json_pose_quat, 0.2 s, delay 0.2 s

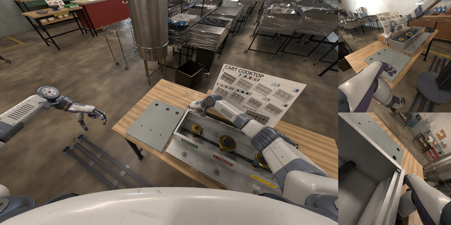R 647 -189 848, 9 -10 -99, 56 83 -4, 53, tips 15 12 124, 23 81 125, 6 81 125, -10 40 66, -21 39 60. L 441 390 1012, -44 -23 -87, -47 88 0, 72, tips 15 -3 124, 24 -90 125, 7 -90 125, -10 -40 66, -21 -39 59. Base. Head 0 52. Camera 125 0 1523, 62 0 -79, 0 -100 0
{"right": {"position": [0.647, -0.189, 0.848], "rotation": [0.056, 0.293, 0.954, -0.036], "gripper": 0.053, "thumb": [0.015, 0.012, 0.124], "index": [0.023, 0.081, 0.125], "middle": [0.006, 0.081, 0.125], "ring": [-0.010, 0.040, 0.066], "little": [-0.021, 0.039, 0.060]}, "left": {"position": [0.441, 0.390, 1.012], "rotation": [0.249, 0.235, -0.937, 0.061], "gripper": 0.072, "thumb": [0.015, -0.003, 0.124], "index": [0.024, -0.090, 0.125], "middle": [0.007, -0.090, 0.125], "ring": [-0.010, -0.040, 0.066], "little": [-0.021, -0.039, 0.059]}, "base": [0.000, 0.000, 0.000], "head": [-0.001, 0.907]}

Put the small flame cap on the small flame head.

{"right": {"position": [0.648, -0.187, 0.820], "gripper": 0.042, "thumb": [0.015, 0.017, 0.124], "index": [0.023, 0.076, 0.125], "middle": [0.006, 0.075, 0.125], "ring": [-0.010, 0.041, 0.066], "little": [-0.021, 0.039, 0.059]}, "left": {"gripper": 0.073, "thumb": [0.015, -0.002, 0.124], "middle": [0.007, -0.091, 0.125], "little": [-0.022, -0.039, 0.059]}}
